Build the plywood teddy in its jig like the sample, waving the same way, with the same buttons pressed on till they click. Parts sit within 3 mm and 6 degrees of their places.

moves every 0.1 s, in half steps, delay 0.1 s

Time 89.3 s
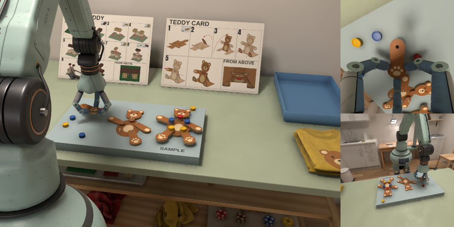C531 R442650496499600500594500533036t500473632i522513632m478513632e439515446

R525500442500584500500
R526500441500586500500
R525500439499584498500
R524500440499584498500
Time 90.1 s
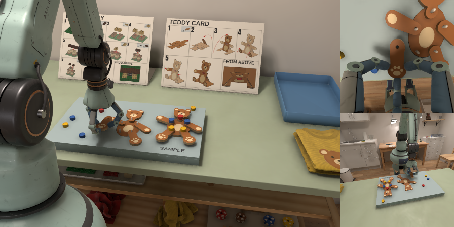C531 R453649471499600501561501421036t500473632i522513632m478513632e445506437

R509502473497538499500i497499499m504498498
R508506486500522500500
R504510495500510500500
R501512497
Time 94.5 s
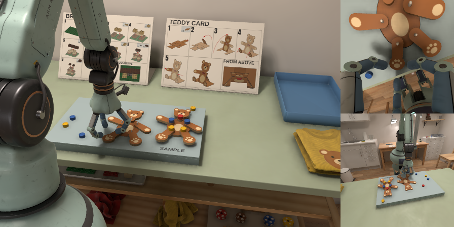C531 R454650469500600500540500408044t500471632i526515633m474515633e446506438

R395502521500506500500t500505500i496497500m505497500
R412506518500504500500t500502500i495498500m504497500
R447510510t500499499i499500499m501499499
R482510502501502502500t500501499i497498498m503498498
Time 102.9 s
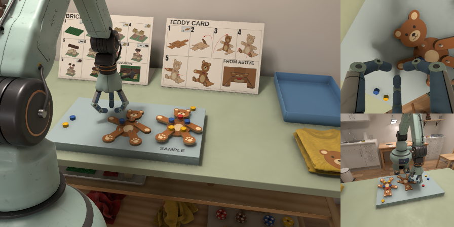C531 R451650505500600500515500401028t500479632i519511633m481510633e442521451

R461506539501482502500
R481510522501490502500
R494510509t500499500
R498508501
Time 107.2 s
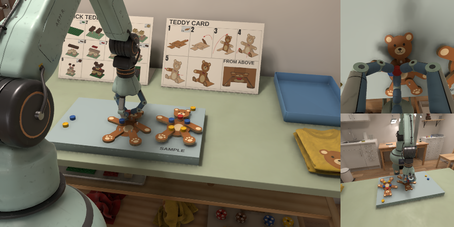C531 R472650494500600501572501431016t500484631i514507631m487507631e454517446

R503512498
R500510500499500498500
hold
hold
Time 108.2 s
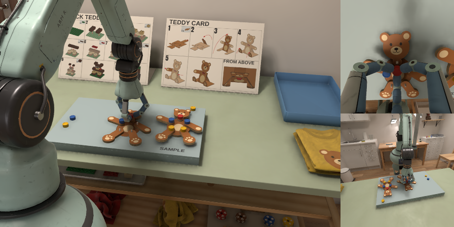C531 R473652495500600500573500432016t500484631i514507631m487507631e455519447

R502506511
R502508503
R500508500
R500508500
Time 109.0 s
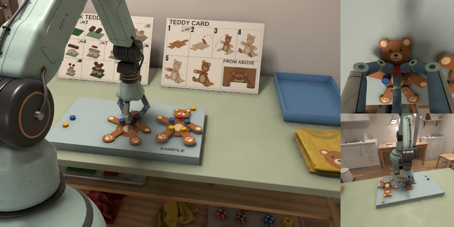C531 R473655496500600500573500432016t500484631i514507631m487507631e455521449

hold
hold
Ri496498498m504498498
Rt500501499i499499499m501499499
Rt500499500i501500500m499501500
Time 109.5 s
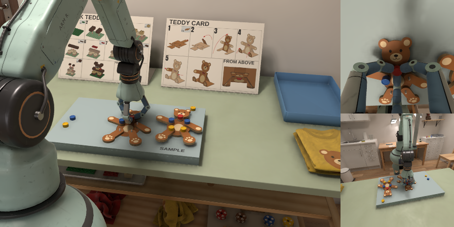C531 R473655496500600500573500432016t500484631i514508632m487507632e456522449

Rt500497500i503502500m497502500
Rt500496500i503502500m497502500
hold
Ri502501500m497502500
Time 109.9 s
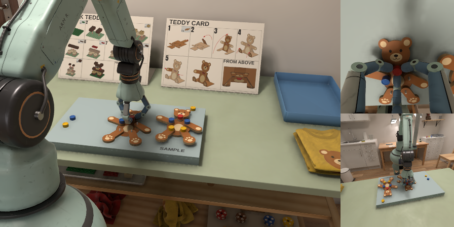C531 R473655496500600500573500432023t500480632i517509632m484509632e456522449

Rt500499501i502501501
R500498500t500499501m498502501
R500482500i501501501
R503466501
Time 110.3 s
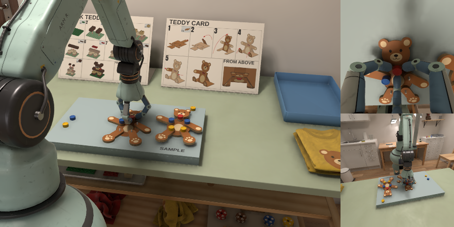C531 R473654496500600500573500432027t500478632i519510633m482511632e455520448

R511462502500498500500
R524468508500496500500
R546482520500492500500
R569494530500486500500
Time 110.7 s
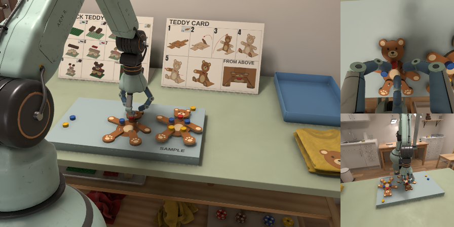C531 R479647498500600501576500435028t500478632i519511633m481511633e457518446

R588500534500484500500
R597500538500482500500
R601500540500480500500
R599500541500482500500
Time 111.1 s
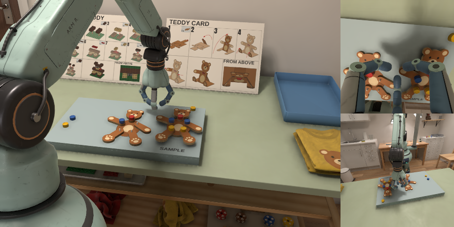C531 R499647506500600500584500446028t500478632i519511633m481511633e468528448

R598500539502482499500
R597500538502482499500
R585500534502484499500
R567504526502488499500
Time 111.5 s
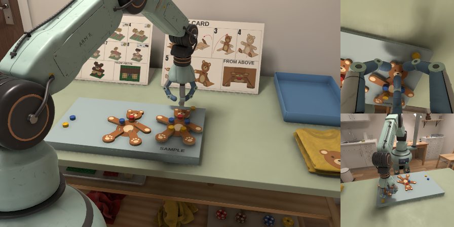C531 R520647514499600500590501457028t500478632i519511633m481511633e478542451

R545516519502492499500
R526526512502496499500
R511524507
R504514502
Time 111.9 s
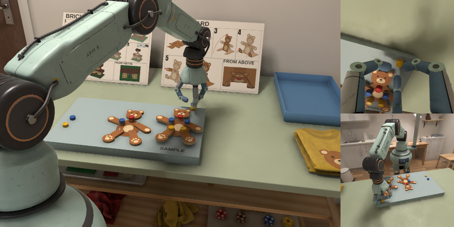C531 R527651517499600500592501460028t500478632i519511633m481511633e482552452

R500506500
hold
hold
hold
R504504500
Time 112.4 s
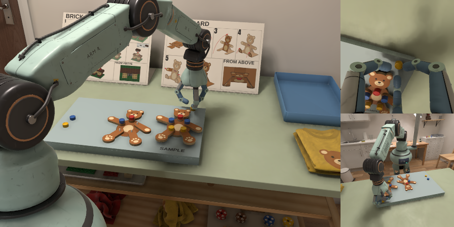C531 R527652517500600501592501460028t500478632i519511633m481511633e482553452

R507508500
R507514500
R503520501
R500520500
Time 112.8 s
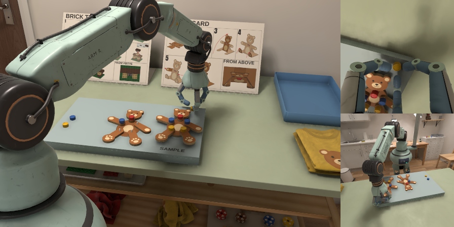C531 R528655517500600501592501460028t500478632i519511633m481511633e483556452

R500516500
R500512500
R500508500
hold
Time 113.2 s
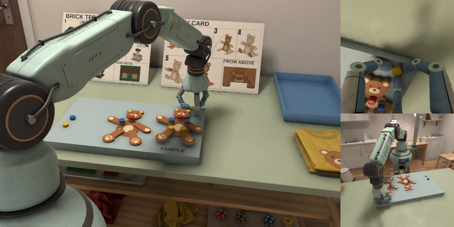C531 R528658517500600501592501460028t500478632i519511633m481511632e483557452

hold
Rt500505500i496498500m504497500
hold
Rt500505500i496498500
Rt500504500i496498500m504498500
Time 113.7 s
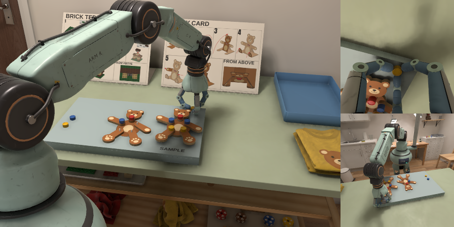C531 R528658517500600501592501460019t500483632i515509632m485509632e483557452

Ri496498500m504498500
Rt500499500i499499500m501500500
Rt500501498i497498497m503498497
Rt500503497i494497496m506497496
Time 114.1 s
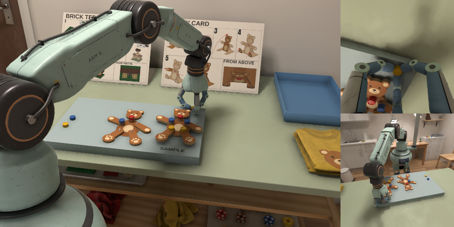C531 R528658517500600501592501460017t500483633i514508633m486508632e483557452

Rt500505496i493496495m506496495
Rt500504497i494497496m506497496
Rt500504498m505497497
hold
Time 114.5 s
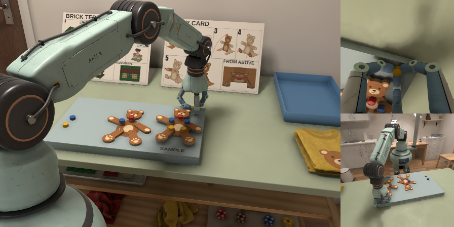C531 R528658517500600501592501460015t500484631i514508631m487507631e483558452

hold
R500490500
R499480498
R490464492
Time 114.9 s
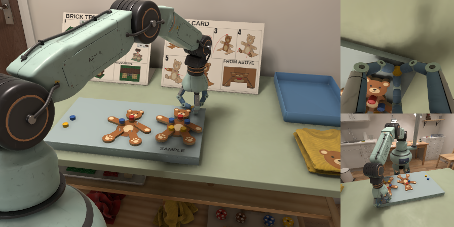C531 R528656517500600501592501460015t500484632i513508631m486507631e483556452

R480456484
R462458470498502501500
R442472454
R429486443500504500500
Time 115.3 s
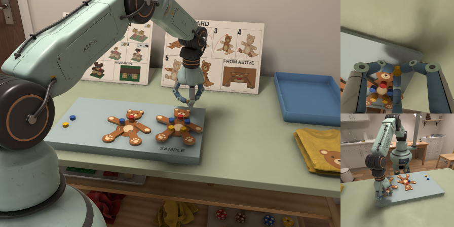C531 R520648510500600501591501460015t500484632i513508631m486507631e478539449

R422494436500504500500
R418498431498504501500
R417502432498504501500
R417502432498506501500
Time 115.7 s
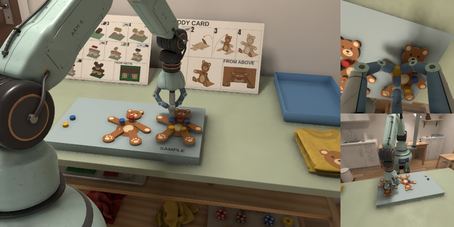C531 R502647496500600501590501457015t500484632i513508631m486507631e469522444

R417500432498506501500
R418500431498504501500i495496497
R421502434498504501500
R431502444498504501500
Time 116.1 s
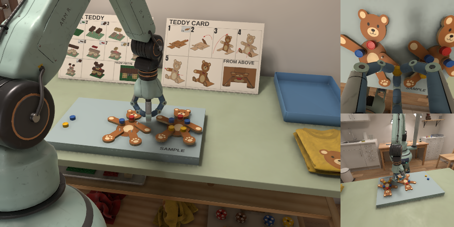C531 R484647482500600501588500453015t500484632i514507631m487507631e460512439

R446502456
R464512469498502501500
R479522482
R490524492
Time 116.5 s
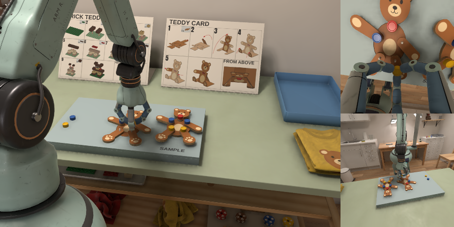C531 R475649474500600500588500452015t500484632i514507632m487507631e457510438

R497518499
R500510500
R500504500
hold
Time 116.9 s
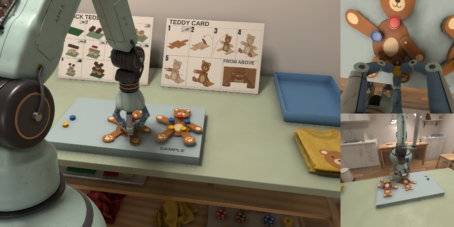C531 R475652474500600500588501452015t500484632i514507632m487507631e457511439

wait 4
R499502510
R497502518
R499504513
R500506504
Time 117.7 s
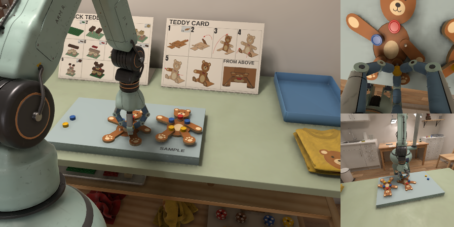C531 R475652477500600500588500452015t500484632i514507632m487507631e457512441

R500508500
R500510500
R500510500
R500508500
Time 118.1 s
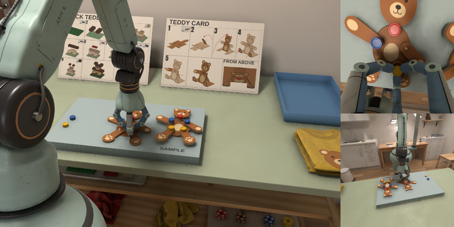C531 R475654477500600500588500452015t500484632i514507632m487507631e458514442

hold
R500502500
R500502500
hold
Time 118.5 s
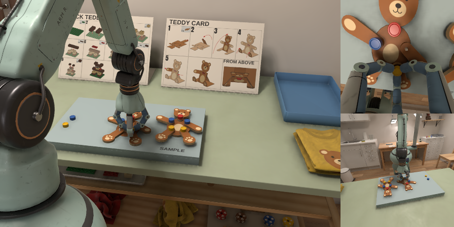C531 R475655477500600500588501452015t500484632i514507632m487507631e458514442

hold
Rt500503499i496497498m504498498
Rt500501499i499499499m501499499
Rt500499500i501501500m499501500
